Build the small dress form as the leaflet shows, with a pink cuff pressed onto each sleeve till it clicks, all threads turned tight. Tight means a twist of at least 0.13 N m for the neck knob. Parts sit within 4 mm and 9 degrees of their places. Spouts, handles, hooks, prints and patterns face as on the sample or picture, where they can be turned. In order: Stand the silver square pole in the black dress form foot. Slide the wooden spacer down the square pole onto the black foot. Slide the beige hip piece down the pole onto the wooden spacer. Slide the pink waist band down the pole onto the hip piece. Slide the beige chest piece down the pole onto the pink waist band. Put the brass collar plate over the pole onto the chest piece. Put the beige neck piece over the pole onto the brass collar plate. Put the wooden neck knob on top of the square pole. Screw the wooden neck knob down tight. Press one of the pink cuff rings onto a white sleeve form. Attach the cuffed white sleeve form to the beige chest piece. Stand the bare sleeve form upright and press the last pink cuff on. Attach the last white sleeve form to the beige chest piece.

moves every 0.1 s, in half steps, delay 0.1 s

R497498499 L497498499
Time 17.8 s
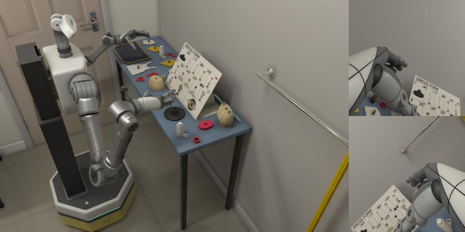C540 R481693533526518595596498474103t509490633i525612635m507613635r489613631e414765475 L446708693574516434435543437104t509510633i525388635m506387635r489387631e327768715

R497494499 L497494499
R497482499e500484500 L497482499e500484500
R498466501e499468503 L498468501e499468498
R498452501e500454500 L497452499e500454500
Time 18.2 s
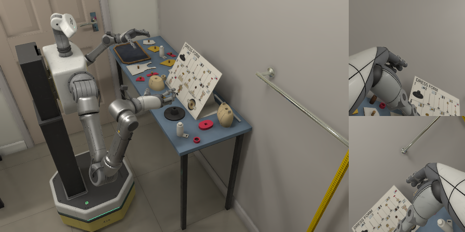C540 R481690533526518595596498473103t509490633i525612635m507613635r489613631e414763474 L446705693574516434435543437104t509510633i525388635m506387635r489387631e327766715

R497444499e506446494 L497444499e506450506
R497446499e506448494 L497446499e506452506
R497452499e503454498 L498452501e504456502
R497458499e499460503 L498456501e500458500
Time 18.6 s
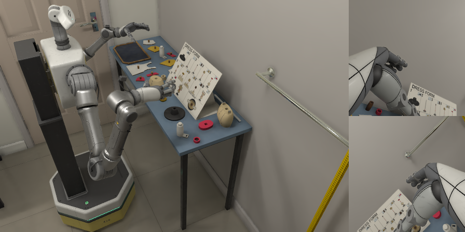C540 R481679533526518595596498473103t509490633i525612635m507613635r489613631e415752473 L446694693574516434435543437104t509510633i525388635m506387635r489387631e328756716

R497456499e501458502 L498456501e500456500
R498456501e500458500 L497458499e500458500
R498458501e500458500 L497458499e500460500
R497466499e494468506 L497466499e497464495
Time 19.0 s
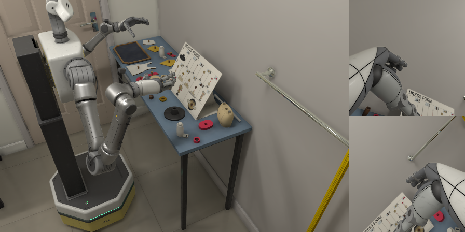C540 R481670534526518595596498474103t509490633i525612635m507613635r489613631e415743473 L446685693574516434435543437104t509510633i525388635m506387635r489387631e328747716

R497480499e492482510 L497480499e495474491
hold
hold
hold
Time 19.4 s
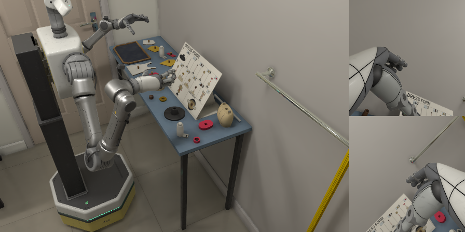C540 R481667533526518595596498473103t509490633i525612635m507613635r489613631e413739475 L446682693574516435435543437104t509510633i525388635m506387635r489387631e327742714

hold
hold
B500496500
B502485499
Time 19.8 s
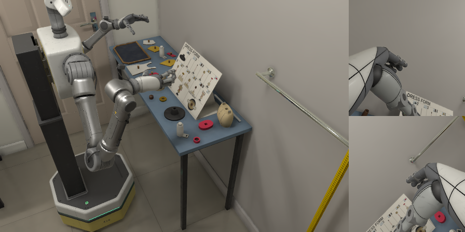C540 R481667533526518595596498473103t509490633i525612635m507613635r489613631e414739475 L446682693574516434435543437104t509510633i525388635m506387635r489387631e327742715

B504471497
B505458495
B506448495
B507441495
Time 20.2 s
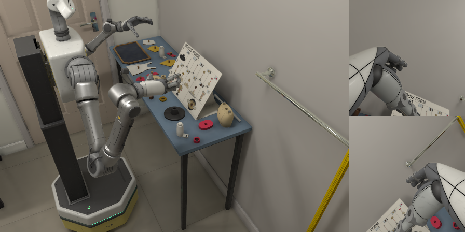C540 R488667521527518594596498472103t509490633i525612635m507613635r489613631e419739465 L454682681573516434434543438104t509510633i525388635m506387635r489387631e334742706

B507438494
B507440494
B506446494
B505455495
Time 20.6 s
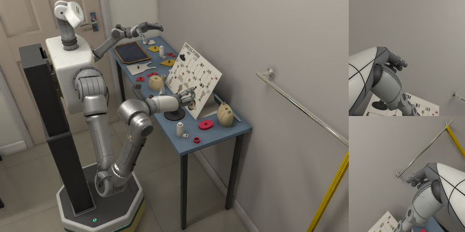C540 R501667497529518594596498471103t509490633i525612635m507613635r489613631e431739443 L470682657572516433433543439104t509510633i525388635m506387635r489387631e350742685

B504467497
B502481499
hold
hold
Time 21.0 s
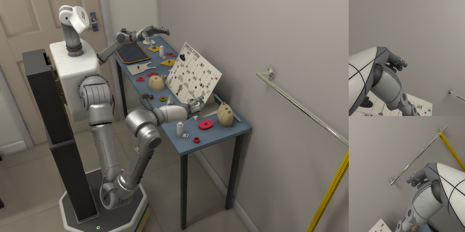C540 R507667485529518594595498470103t509490633i525612635m507613635r489613631e438738429 L478682645571517432433543440104t509510633i525388635m506387635r489387631e359742672

hold
hold
hold
hold
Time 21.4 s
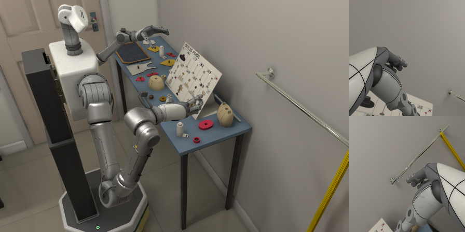C540 R506667486530518594595498470103t509490633i525612635m507613635r489613631e437739429 L477682647571516432433543440104t509510633i525388635m506387635r489387631e359742672

hold
hold
hold
R498498504503498501500
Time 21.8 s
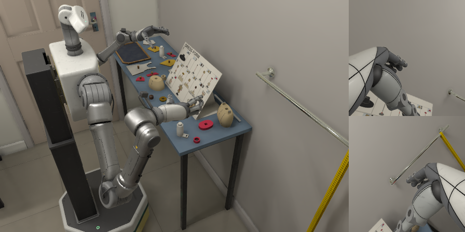C540 R506667486530518594595498470103t509490633i525612635m507613635r489613631e437739429 L477682646571516432433543440104t509510633i525388635m506387635r489387631e359742672

R494494510513492506500e502498499
R490486522524482513500e502496496
R484478533538472521500e504494495
R480470537552466532500e504492495
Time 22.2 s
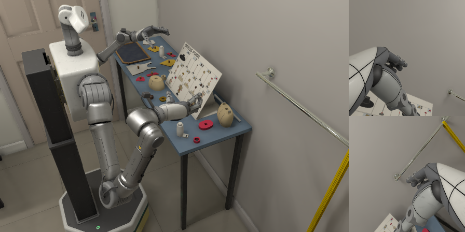C540 R504664491517504598598511483103t509490633i525612635m507613635r489613631e438738429 L477682646571516432433543440104t509510633i525388635m506387635r489387631e359742672

R482462536565458547500e506492494
R488454526574452561500e509490495
R503450512583448576500e509490495
R524452497589446591500e506490494
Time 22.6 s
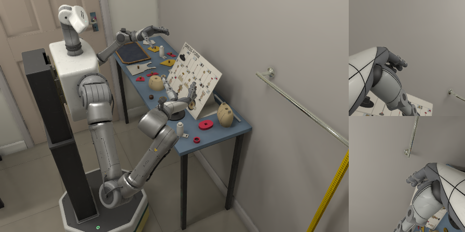C540 R502653496494455589581550531103t509490633i525612635m507613635r489613631e439736427 L477682646571516432433543440104t509510633i525388635m506387635r489387631e359742672

R552464481591446606500e506492494
R582484470592446620500e506492494
R612514461591446630500e505492492
R633548461587450634500e503492493
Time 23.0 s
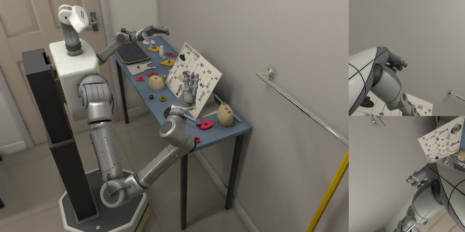C540 R516647490519416551518554582103t509490633i525612635m507613635r489613631e440734426 L477682646571516432433543440104t509510633i525388635m506387635r489387631e359742672

R643584466584452636500e503490493
R641618474581458636500e500490493
R626646481573464631500e499492494
R607660488567470621500e499492494
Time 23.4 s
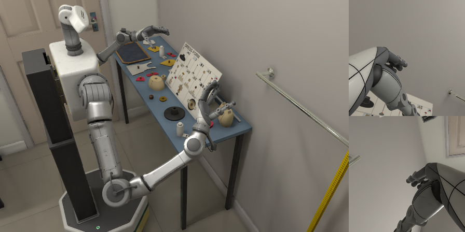C540 R552673483586455525462475589103t509490633i525612635m507613635r489613631e441731424 L477682646571516432433543440104t509510633i525388635m506387635r489387631e359742672

R582662493560478609500e499492494
R559652497552484595500e499494494
R537630499542490578500e499494494
R521602499530494559500e498496497
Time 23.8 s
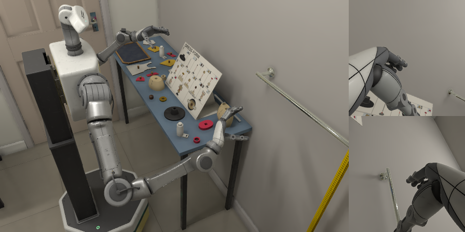C540 R566703482595506530483428567103t509490633i525612635m507613635r489613631e442730423 L477682646571516432433543440104t509510633i525388635m506387635r489387631e359742672

R509568499519496540500
R503534501511500522500
R498510501502500508500
hold
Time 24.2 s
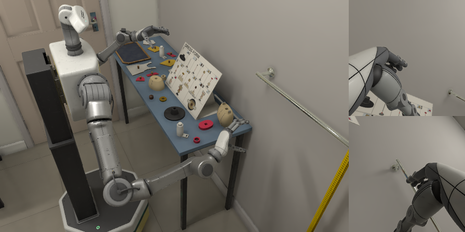C540 R568717482590525534502417556103t509490633i525612635m507613635r489613631e441730423 L477682646571516432433543440104t509510633i525388635m506387635r489387631e359742672

R497496499
hold
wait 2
R496494500
hold
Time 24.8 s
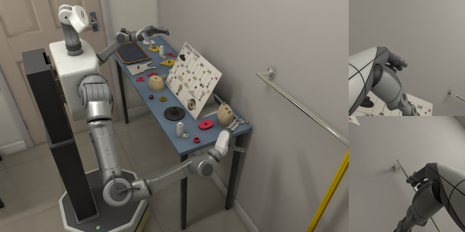C540 R568717482590526534501418557103t509490633i525612635m507613635r489613631e441729423 L477682646571516432433543440104t509510633i525388635m506387635r489387631e359742672

hold
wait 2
Rr500493501
Rr499465497
Ri501500500r500436471
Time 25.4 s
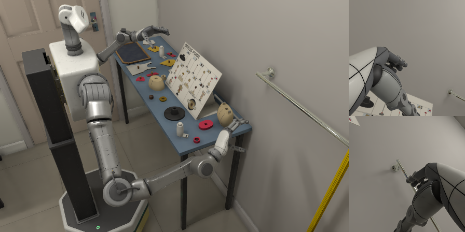C540 R568717482590525534501418557103t509490633i525612635m507613635r489611632e441729422 L477682646571516432433543440104t509510633i525388635m506387635r489387631e359742672

Rr500442450
Rr503472448
hold
hold
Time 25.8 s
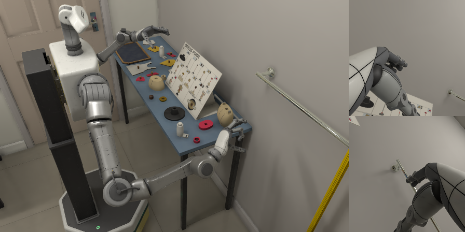C540 R568717482590525534501418557103t509490633i526612635m507613635r489543584e441729422 L477682646571516432433543440104t509510633i525388635m506387635r489387631e359742672

Rr500500496
R498498504501500502500t501505501i500496501m500497500
R500502512503500505500t501508501i500493501m500493500
R505508525504500511500t502510500i500491500m500491500
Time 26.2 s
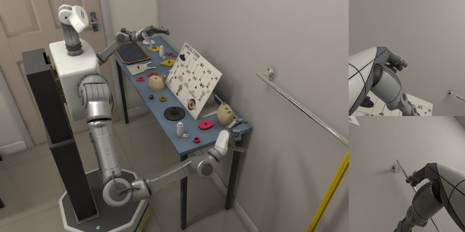C540 R568717483590526535502418557103t509491633i526611635m507612635r489543571e441729423 L477682646571516432433543440104t509510633i525388635m506387635r489387631e359742672

R510516541508498521500t502510500i500491499m500490500
R513522553510496529500t502510500i500490499m500490500
R515524561512496532500t502510500i500490500m500489500
R519526563513496537500t502510500i500490500m500489500
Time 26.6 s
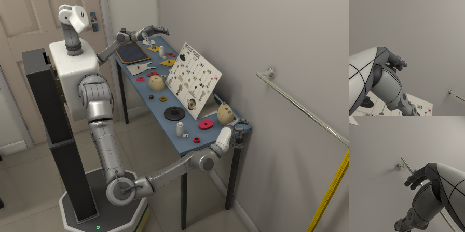C540 R570721490585536537513416553078t511505634i526598635m506599635r489543571e445731425 L477682646571516432433543440104t509510633i525388635m506387635r489387631e359742672

R518526561513496537500t502510500i500490500m500489500
R516524558514496536500t502510500i500490500m500489500
R515524556514496536500t502509500i500489500m500489500
R517522555513496534500t501509500i500489500m500489500
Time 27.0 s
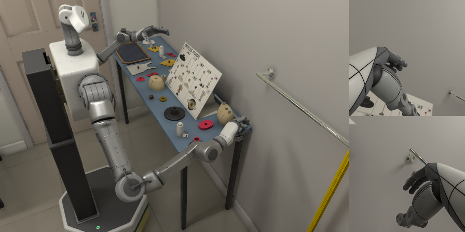C540 R574728505570555545536418544048t513519634i526583635m506583635r489543571e455732431 L477682646571516432433543440104t509510633i525388635m506387635r489387631e359742672

R516520551512496535500t501509500i500490500m500490500
R515520549513496537500t501507500i500496500m500495500
R515520549514496536500t500502500i500497500m500497500
R517520548513496534500t500499500i500499500
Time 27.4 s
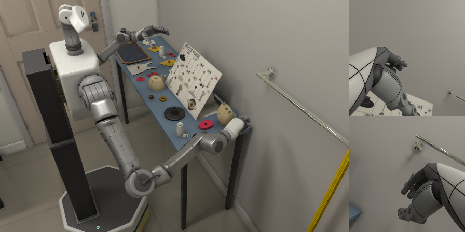C540 R577733516555566552553425539028t515528634i526573635m506573635r489543571e462731434 L477682646571516432433543440104t509510633i525388635m506387635r489387631e359742672

R517520548512496535500t500505499i499496499m500496499r500500499
R518522550512496535500t500500501i500499500m500499500r501500500
R518524554513496534500t500501500m500499500
R518526557514496536500m500501500r500500501
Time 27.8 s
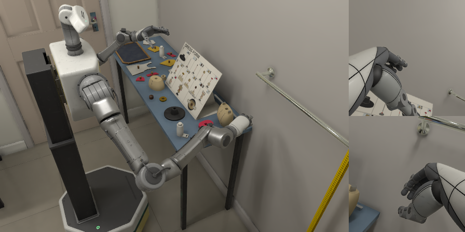C540 R580739527535572559570438535023t515530634i525570635m506570635r489543571e473727438 L477682646571516432433543440104t509510633i525388635m506387635r489387631e359742672

R519530559514496536500
R521532562513496534500
R522536568512496535500e554494559
R521538571511496533500
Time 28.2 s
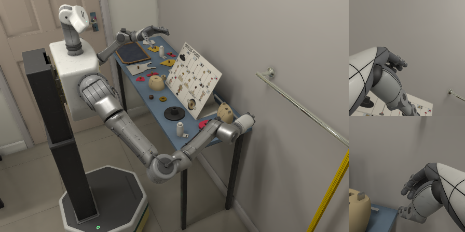C540 R583746540514572568583455532024t515530634i526571635m506571635r489543571e484723446 L477682646572516432433543440104t509510633i525388635m506387635r489387631e359742672

R519540570510498529500
R512536560508498521500
R504530542504500511500
R499516522
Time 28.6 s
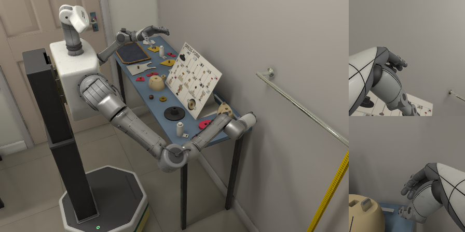C540 R587755556496568573591472531024t515530634i526571635m506571635r489543571e493725462 L477682646571516432433543440104t509510633i525388635m506387635r489387631e359742672

R495506508
hold
hold
hold
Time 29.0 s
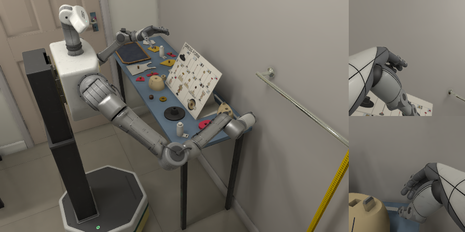C540 R586757558496568574591472531024t515530634i526571635m506571635r489543571e493726463 L477682646571516432433543440104t509510633i525388635m506387635r489387631e359742672

R499504505
R498512515
R496522525500498500500
R498530532
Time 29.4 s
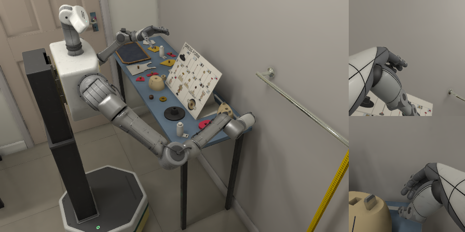C540 R586759560496568574591472531024t515530634i526571635m506571635r489543571e493726464 L477682646571516432433543440104t509510633i525388635m506387635r489387631e359742672

R498530536
R497530534
R498528532m501504501
R500524528498498501500m501506501
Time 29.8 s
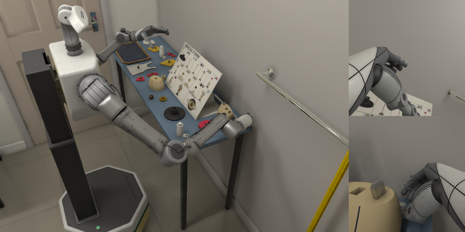C540 R586765566497567574591471530022t515530634i526571635m506566634r489543571e493730470 L476682646571516432433543440104t509510633i525388635m506387635r489387631e359742672

R501518525m500509502
R503514521t500501500i500499500m500503502
R502512520t501504500i500495500m500499502
Rm500501501
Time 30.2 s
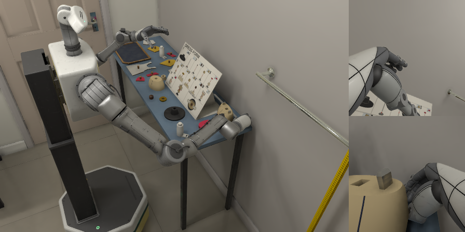C540 R585768569499567574591470529018t515532634i526570635m507562634r489543571e492732474 L476682646571516432433543440104t509510633i525388635m506387635r489387631e359742672

Rt500502501i500495500m500505501
Rt499496501i500495500
Ri500495500
Ri500495500
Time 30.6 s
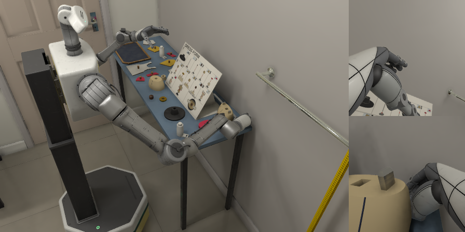C540 R586768570498567574591470530008t516536634i526563636m507557633r489543571e493732475 L476682646571516432433543440104t509510633i525388635m506387635r489387631e359742672

Ri500495500
Ri500495500
Rt500500501i500499499m500503502
Rt500506499i499497499m500500501r500500498
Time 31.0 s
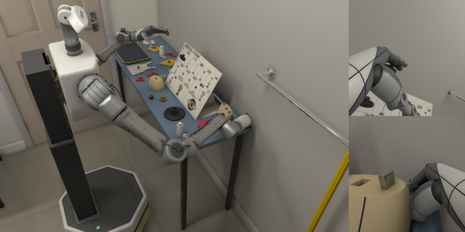C540 R586768570498567574591470529005t516536633i526557636m507557633r489543571e493732475 L476682646571516432433543440104t509510633i525388635m506387635r489387631e359742672

Rt501513496i498495497m500497499r500500497
Rt501514495i498494497m500496497r500500497
Rt501515495i499494498m499494497r500500497
Rt501513496r500500497
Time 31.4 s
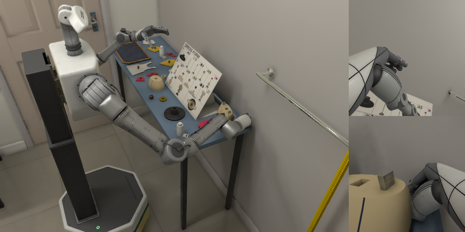C540 R586768570497567574591471530000t517539633i524552633m507557634r489543568e493732475 L477682646571516432433543440104t509510633i525388635m506387635r489387631e359742672

Rt500512497r500500497
Rt500511496r500501497
Rt500508497m500495497r500500498
Rt500503499i499500500m500498499r500500501
Rt500499500i500501500m500501500
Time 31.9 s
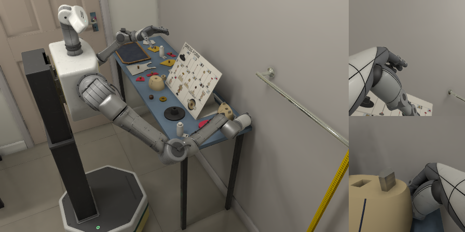C540 R586768570497568574591471530000t517540633i524550633m506557635r489544564e493732475 L477682646571516432433543440104t509510633i525388635m506387635r489387631e359742672

hold
Ri501502500m500502500
Rt500500499m500503500
R500502504
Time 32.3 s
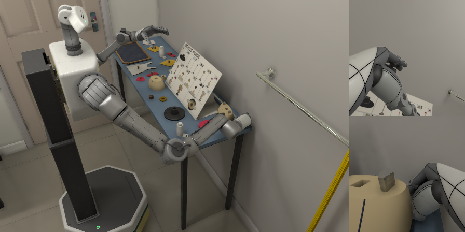C540 R586768570497567574591471530000t516537633i524551633m506557635r489544566e493732475 L477682646571516432433543440104t509510633i525388635m506387635r489387631e359742672

R500494504i500501500m500503500
R500486504m500504500
R499480505501492509500t500502500m500505501
R496476509501488513500m500506501
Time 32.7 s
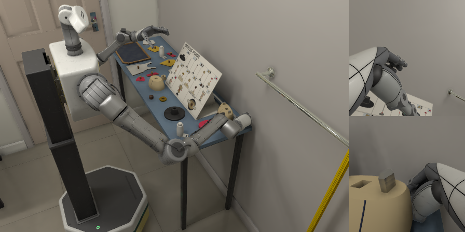C540 R586768570497568573591472530002t516536633i524553633m506556634r489544566e493732475 L477682646571516432433543440104t509510633i525388635m506387635r489387631e359742672

R494478513501484521500t501503500m500507502
R490482515501482525500t501504499m500508502
R491486517501480525500m500508502
R491488517501480525500m501508502
